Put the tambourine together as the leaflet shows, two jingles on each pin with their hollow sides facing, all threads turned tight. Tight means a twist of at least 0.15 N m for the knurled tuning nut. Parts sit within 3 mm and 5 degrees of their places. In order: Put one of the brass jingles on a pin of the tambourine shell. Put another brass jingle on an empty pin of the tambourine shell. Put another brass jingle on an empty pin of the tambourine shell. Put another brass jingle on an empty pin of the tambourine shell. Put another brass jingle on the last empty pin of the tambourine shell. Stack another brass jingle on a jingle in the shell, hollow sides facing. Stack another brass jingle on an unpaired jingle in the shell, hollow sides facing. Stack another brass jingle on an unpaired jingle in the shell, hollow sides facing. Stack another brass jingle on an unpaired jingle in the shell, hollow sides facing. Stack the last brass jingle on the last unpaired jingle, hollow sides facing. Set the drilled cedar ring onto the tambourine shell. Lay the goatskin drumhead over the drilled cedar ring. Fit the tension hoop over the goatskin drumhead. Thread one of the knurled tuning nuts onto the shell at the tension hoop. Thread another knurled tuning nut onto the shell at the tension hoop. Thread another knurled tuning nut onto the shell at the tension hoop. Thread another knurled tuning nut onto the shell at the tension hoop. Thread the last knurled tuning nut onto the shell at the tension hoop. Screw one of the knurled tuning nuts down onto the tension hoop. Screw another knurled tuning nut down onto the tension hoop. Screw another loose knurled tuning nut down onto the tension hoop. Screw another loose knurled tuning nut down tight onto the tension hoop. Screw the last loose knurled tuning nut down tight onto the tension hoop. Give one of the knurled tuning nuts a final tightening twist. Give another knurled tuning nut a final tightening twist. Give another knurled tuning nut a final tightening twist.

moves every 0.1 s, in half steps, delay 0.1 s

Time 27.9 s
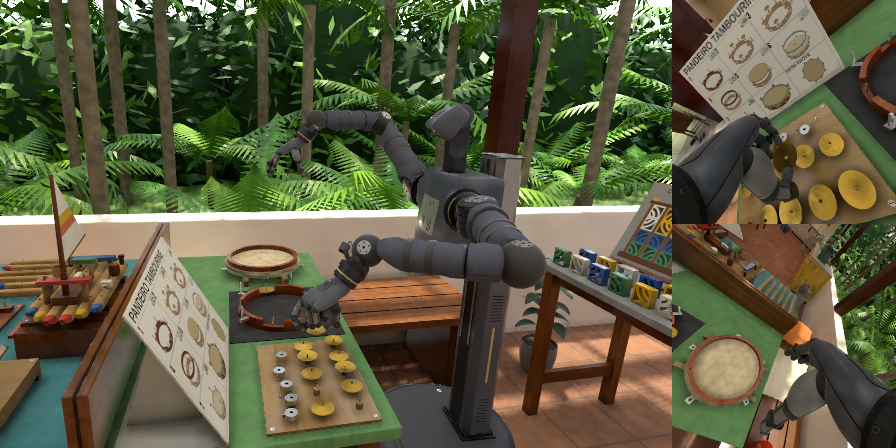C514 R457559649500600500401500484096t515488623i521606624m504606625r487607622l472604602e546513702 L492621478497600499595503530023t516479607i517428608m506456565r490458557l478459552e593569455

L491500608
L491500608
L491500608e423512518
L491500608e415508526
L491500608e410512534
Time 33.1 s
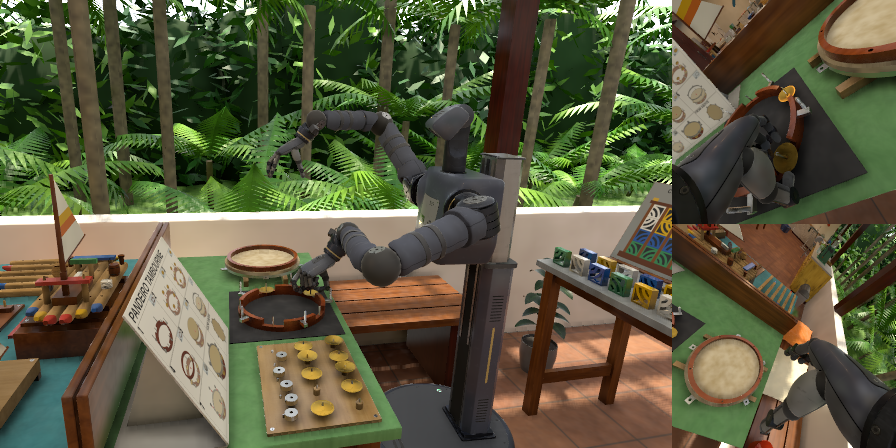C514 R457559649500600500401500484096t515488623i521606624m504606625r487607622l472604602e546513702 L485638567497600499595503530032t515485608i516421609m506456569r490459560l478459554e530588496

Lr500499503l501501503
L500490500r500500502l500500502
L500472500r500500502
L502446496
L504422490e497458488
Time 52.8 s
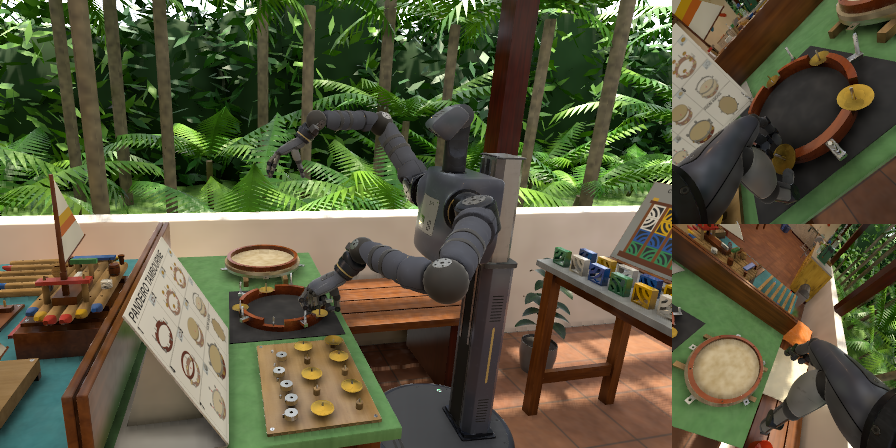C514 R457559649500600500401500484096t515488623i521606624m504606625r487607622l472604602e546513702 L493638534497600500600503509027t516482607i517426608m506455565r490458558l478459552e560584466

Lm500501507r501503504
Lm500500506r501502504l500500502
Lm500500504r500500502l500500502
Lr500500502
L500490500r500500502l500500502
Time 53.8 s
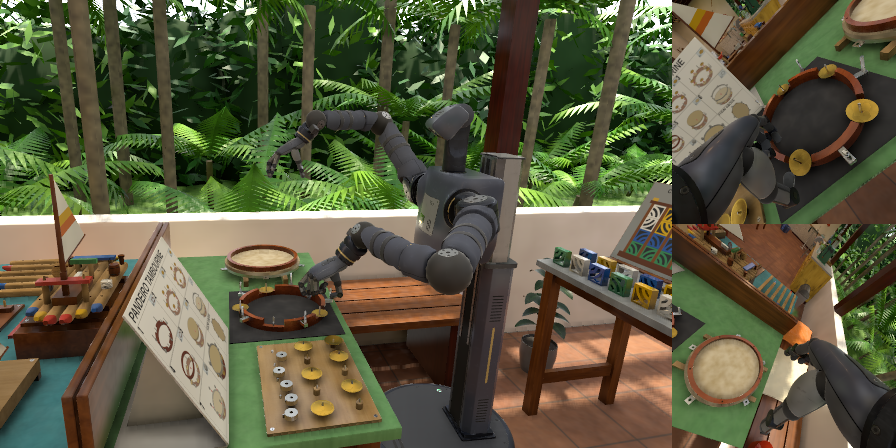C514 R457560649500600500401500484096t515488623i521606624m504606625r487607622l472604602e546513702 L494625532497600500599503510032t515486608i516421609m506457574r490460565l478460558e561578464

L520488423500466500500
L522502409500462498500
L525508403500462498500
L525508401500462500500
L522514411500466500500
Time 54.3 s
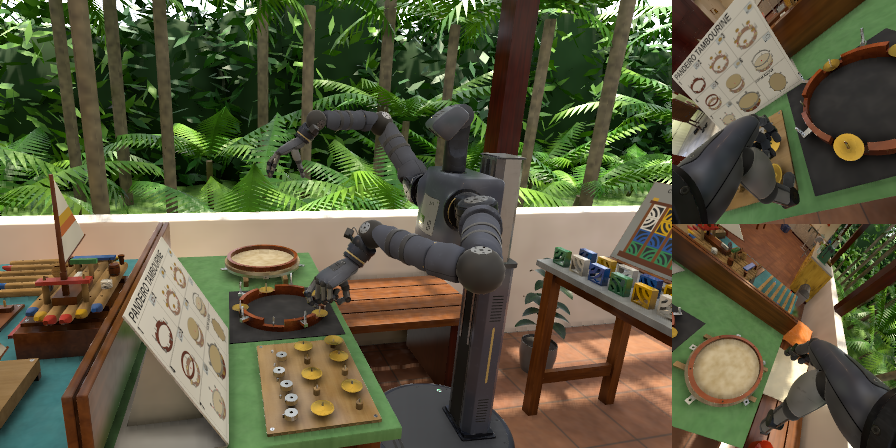C514 R457559649500600500401500484096t515488623i521606624m504606625r487607622l472604602e546513702 L500623509498600499591502541032t515486608i516421609m506457574r490460566l479460559e575574458

L517526429498472500500
L512540453498480500500
L505556476
L500556492e498508502
L500542500
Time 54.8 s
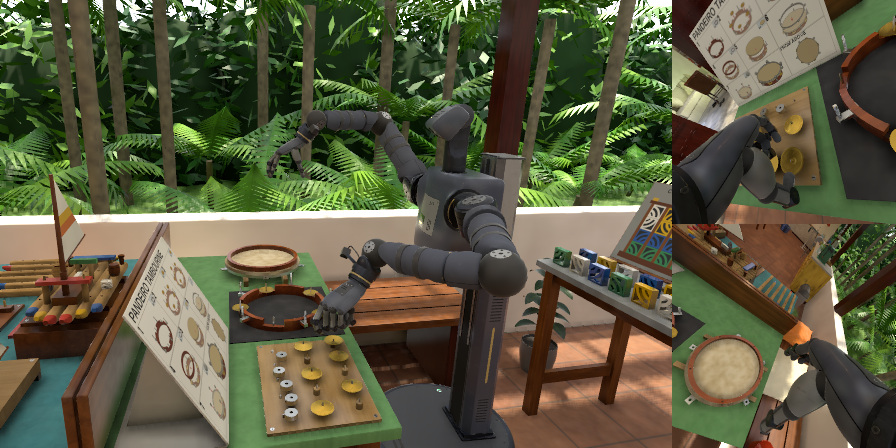C514 R457559649500600500401500484096t515488623i521606624m504606625r487607622l472604602e546513702 L503633495498600499582502557032t515486608i516421609m506457574r490460566l479460559e585575456

L500524502
L502512500
L500504500
hold
L500500500
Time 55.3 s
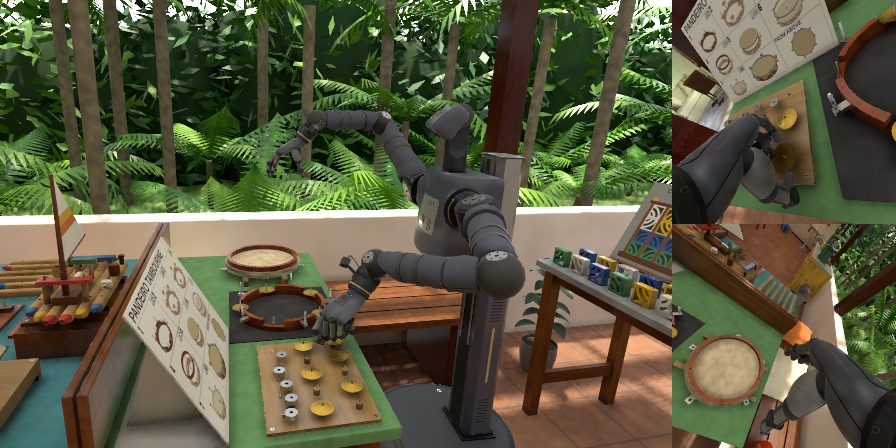C514 R458559649500600500401500484096t515488623i521606624m504606625r487607622l472604602e546513703 L503638495498600499582503557032t515486608i516421609m506457574r490460566l479460559e585576457

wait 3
Lt501492498i501508498
Lt502488498i501512498
Li501510499
L502500500t501495500i500501500
Lt500500499i501503498m500500499r500500499
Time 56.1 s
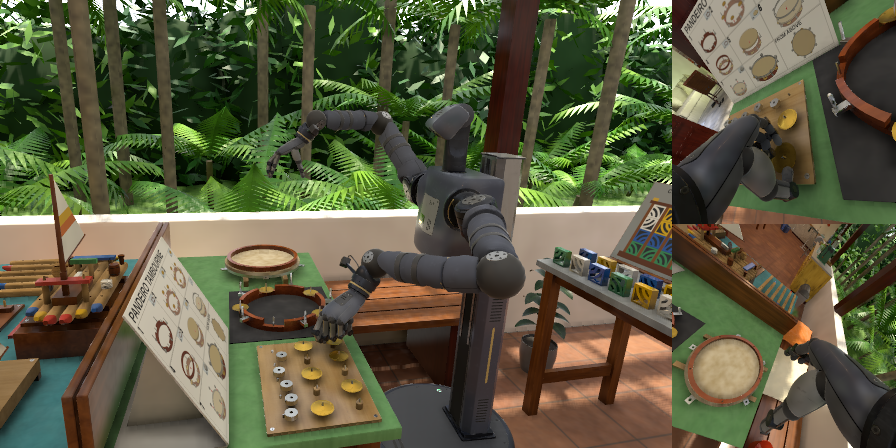C514 R458559649500600500401500484096t515488623i521606624m504606625r487607622l472604602e546513703 L503638495498600498582503557022t517479607i516427609m506457574r490460566l479460559e585576457

Lt499500499i501505498m500500497r500500497l500500497
Li501505498
L500500500t500496499i501506499m500500497r500500497
Lm500500497r500500497l500500498
hold
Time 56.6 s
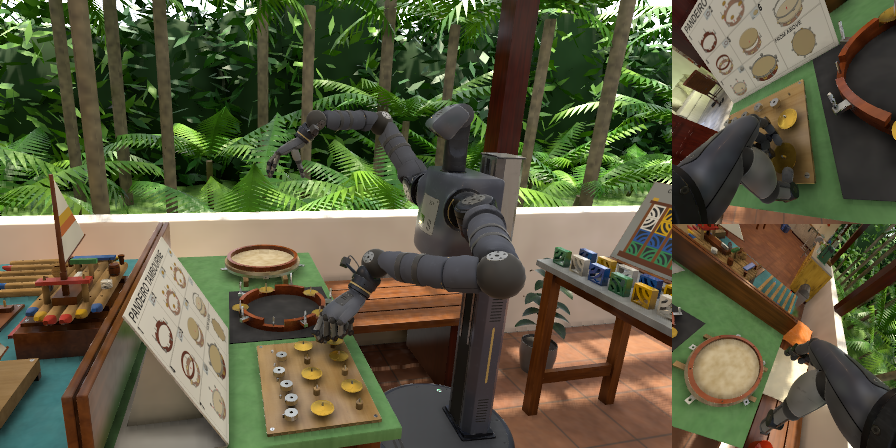C514 R457559649500600500401500484096t515488623i521606624m504606625r487607622l472604602e546513703 L503638495498600498582503557022t516480607i517428608m506456571r491460562l479460556e585576457

Lm500500497r500500497l500499498
L500494500
L500484500m500500497r499499498l500499498
L500466500
L500446500
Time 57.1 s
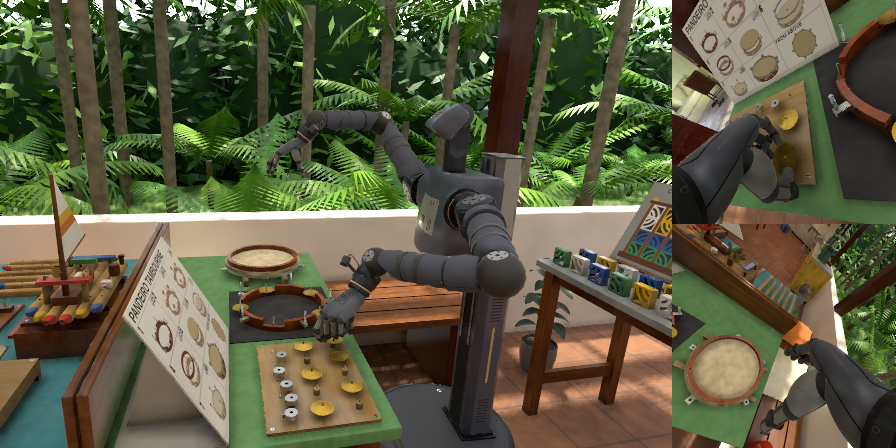C514 R457559649500600500401500484096t515488623i521606624m504606625r487607622l472604602e546513703 L503636495498600498582503557022t516479607i517428608m506456567r490459559l479459553e585575456

L488434507500496500500m500499499r500499499
L465434518500490500500
L438452533500486500500
L418478542500482500500e388508535
L408496548500480500500e380510548
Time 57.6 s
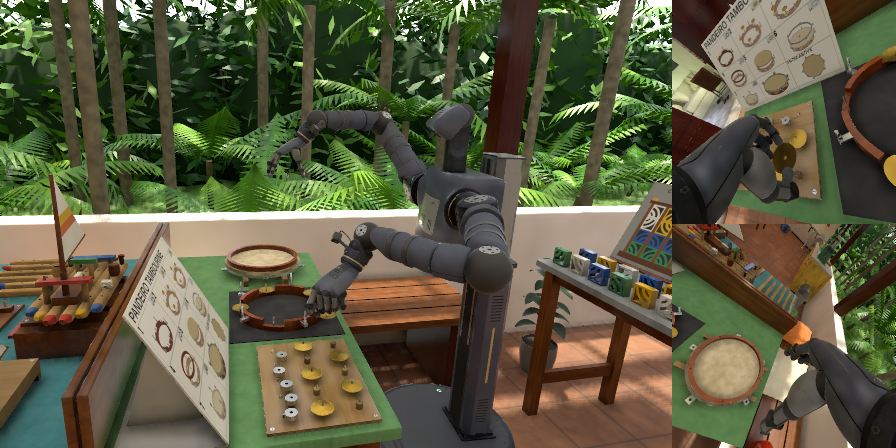C514 R458559649500600500401500484096t515488623i521606624m504606625r487607622l472604602e546513702 L496621498497600498578503562023t517479607i517428608m506455565r490458558l478459553e575574458

L406500548500478500500e385508557
L410502548500478500500
L412502546500476500500
L426516539498480500500
L451536526498490502500
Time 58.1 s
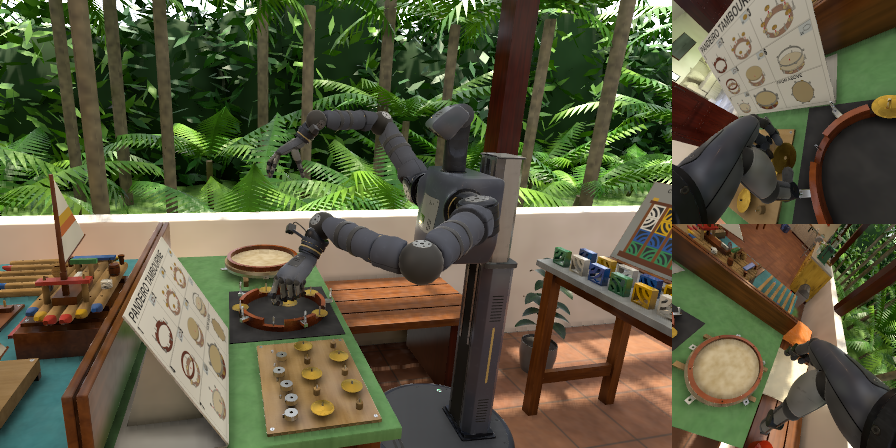C514 R458559649500600500401500484096t515488623i521606624m504606625r487607622l472604602e546513702 L471621511499600499563502577023t517479607i517428608m506455565r490458557l478459553e545576474

L473546513
L492538504
L500524500
L500510500
L500502500
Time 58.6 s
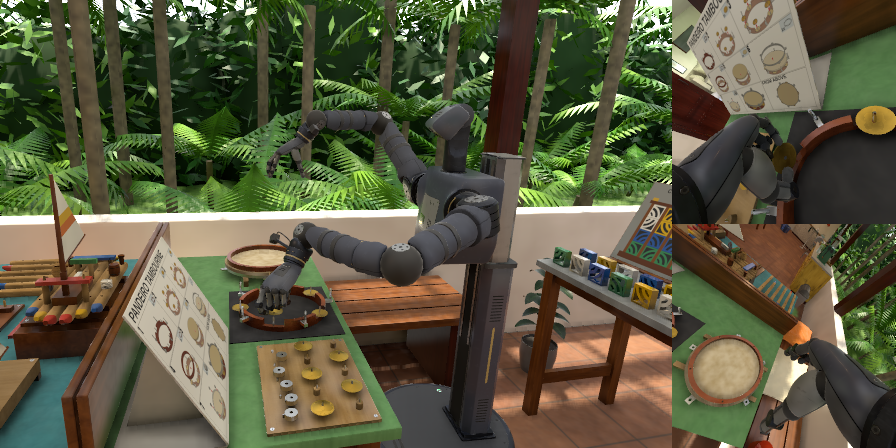C514 R458559649500600500401500484096t515488623i521606624m504606625r487607622l472604602e546513702 L464630515498600498560503580023t517479607i517428608m506455565r490458557l478459553e539581481

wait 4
L500500500
hold
hold
L500500500
L498502500
L496506502
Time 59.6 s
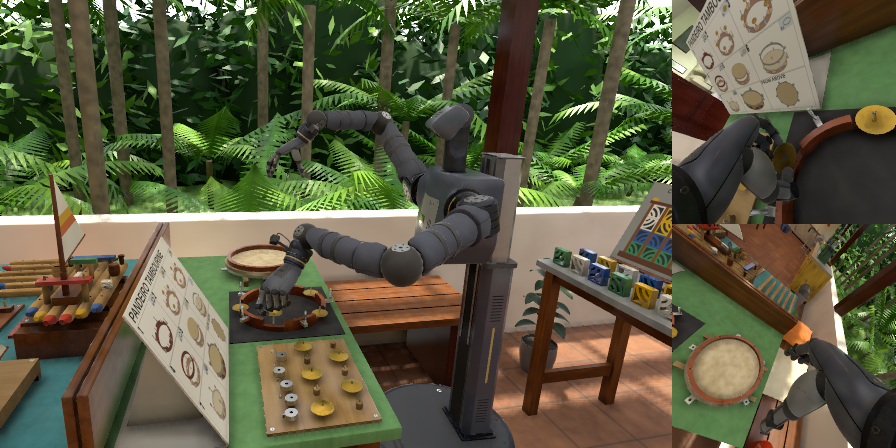C514 R457559649500600500401500484096t515488623i521606624m504606625r487607622l472604602e546513702 L463631515498600498560503580023t517479607i517428608m506455565r490458557l478459553e539581481

L498510502
L500510500
L500510500e500500500
L500512500e498500502
L500512500
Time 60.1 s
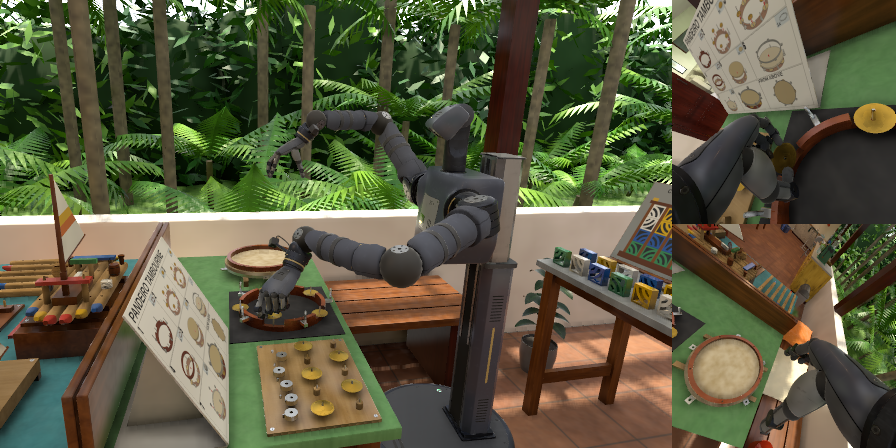C514 R457559649500600500401500484096t515488623i521606624m504606625r487607622l472604602e546513702 L463633515498600498560503580023t516479607i517428608m506455565r490458557l478459553e539582482

L500512500
L500510500
L500510500
L500510500
L500510500
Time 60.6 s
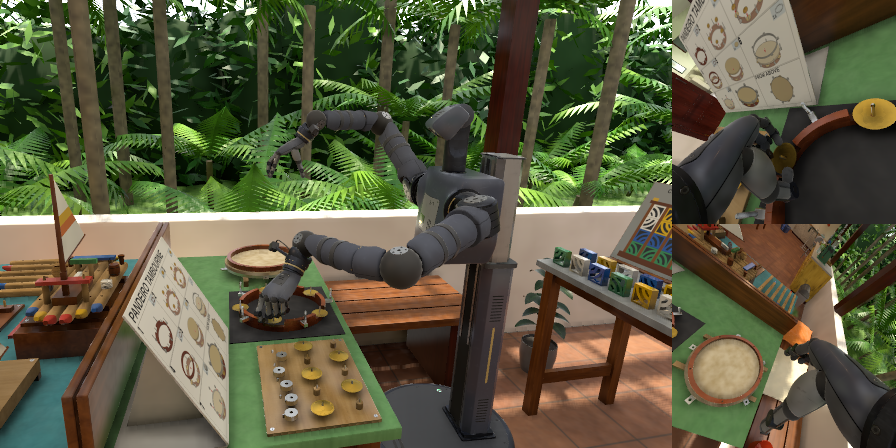C514 R457559649500600500401500484096t515488623i521606624m504606625r487607622l472604602e546513702 L463636515498600498560503580023t516479607i517428608m506455565r490458557l478459553e539583482

L500510500
L500510502
hold
hold
hold
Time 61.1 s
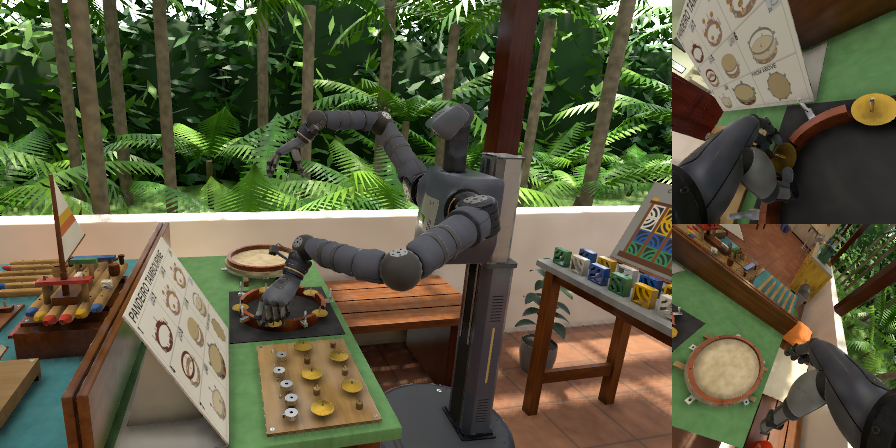C514 R458559649500600500401500484096t515488623i521606624m504606625r487607622l472604602e546513702 L463638515498600498560503580023t516479607i517428608m506455565r490458557l478459553e539584482

hold
Lt501498499i500504498
Lt500499500i500502500
Lt500501500i500499500
Lt499503500i500498500
Lt498504500i500496500
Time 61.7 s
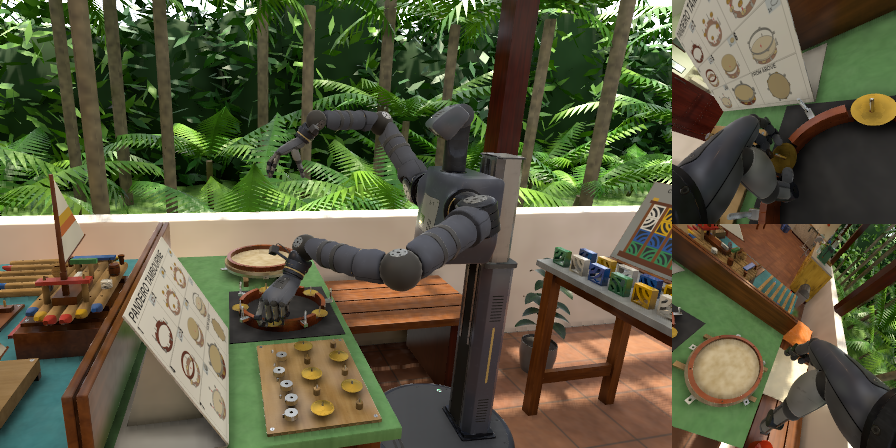C514 R457559649500600500401500484096t515488623i521606624m504606625r487607622l472604602e546513702 L463638515498600498560503580024t516480607i517428609m506455565r490458557l478459553e539584482

Lt499506502i499493501m500501502r500500502l500500502
Lt500504502m500501505r500502503
Lt501502501m500501507r500501506l501502503
Lm500500506l501502503
Lm500500504r500500504l500501504
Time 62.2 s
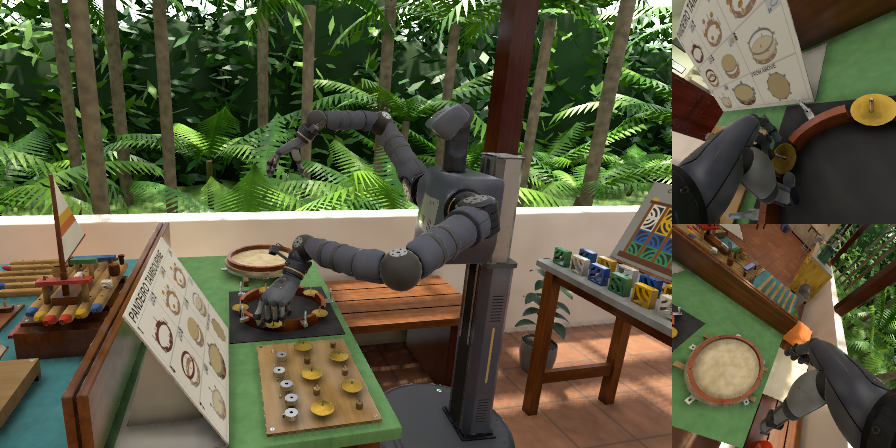C514 R457559649500600500401500484096t515488623i521606624m504606625r487607622l472604602e546513702 L463638515498600498560503580032t515486609i516420609m506457571r490460562l479460555e539584482

L502496498l500500503
L502478498m500500501r500500502
L500456498
L502430492e500466490
L509416480e511456478
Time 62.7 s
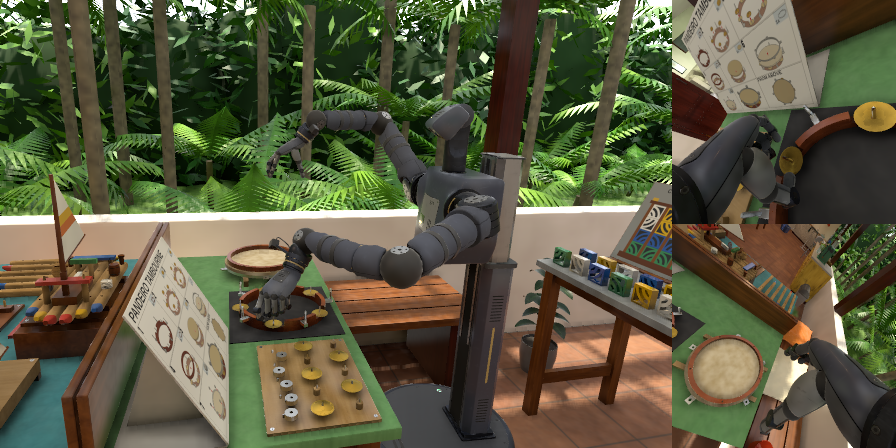C514 R457559649500600500401500484096t515488623i521606624m504606625r487607622l472604602e546513702 L463632515498600498560503580033t516486608i516420609m506457574r490460566l478461559e539583482

L520438457500514500500l500500501
L529474435500530498500
L536496414502536498500
L541502402502538500500
L545504400500540500500
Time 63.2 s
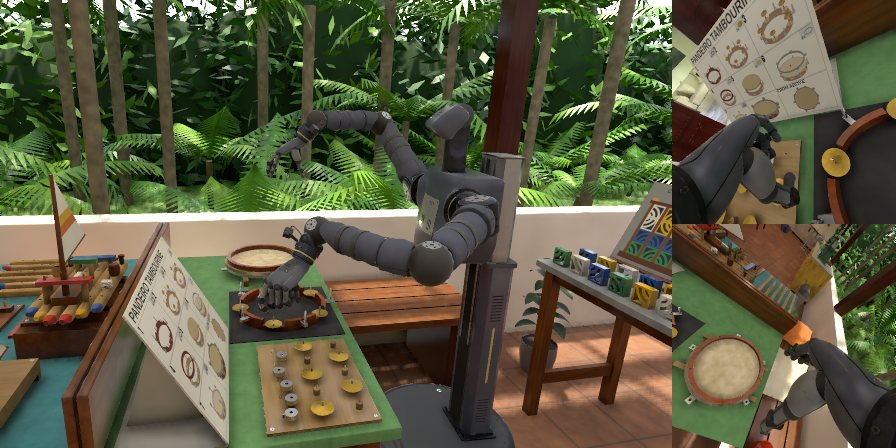C514 R457559649500600500401500484096t515488623i521606624m504606625r487607622l472604602e546513703 L470621499498600499576502565033t516486608i516420609m506457574r490460566l478461560e552575469

L545502400500540500500
L545504400500538500500
L543504398500538500500
L543504398500540500500
L543504400500540500500
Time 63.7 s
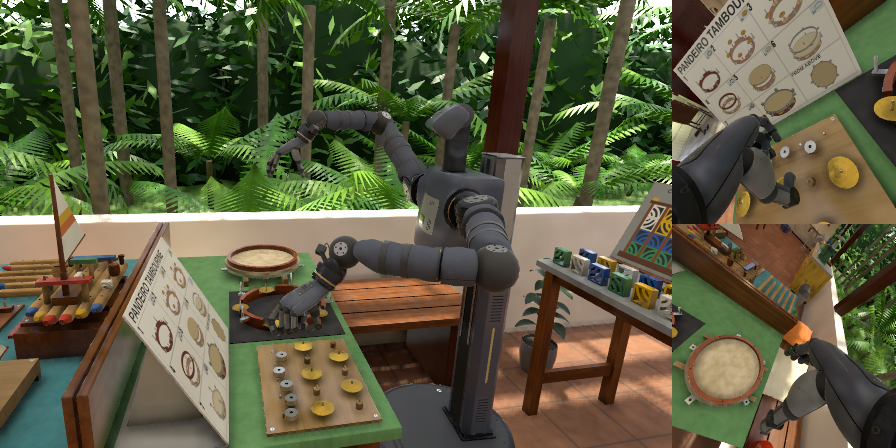C514 R458559649500600500401500484096t515488623i521606624m504606625r487607622l472604602e546513703 L482622471498600499594502533033t516486608i516420609m506457574r490460566l478461560e581572457

L543504400500540500500
L543502400500540502500
L543502402500538502500
L540508408500538500500
L531522427500530500500
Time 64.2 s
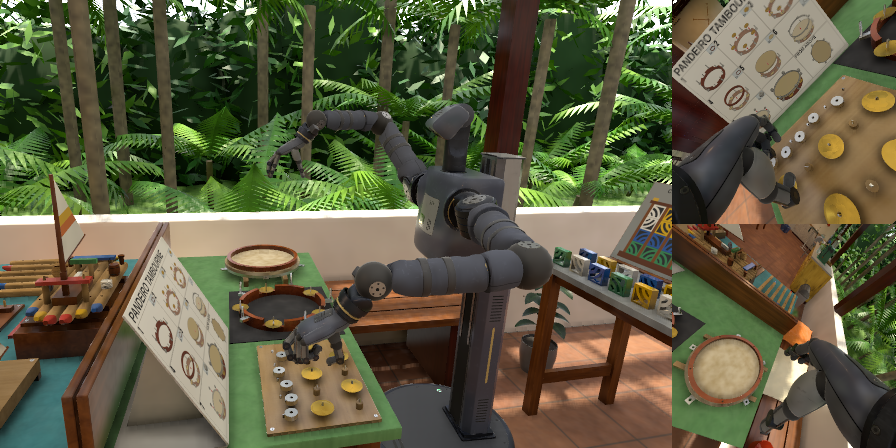C514 R458559649500600500401500484096t515488623i521606624m504606625r487607622l472604602e546513703 L494623443497600500600503498033t516486608i516420609m506457574r490460566l478461560e596569455

L520538451500522500500
L509554474
L504560490
L502552500e492504500
L500536502
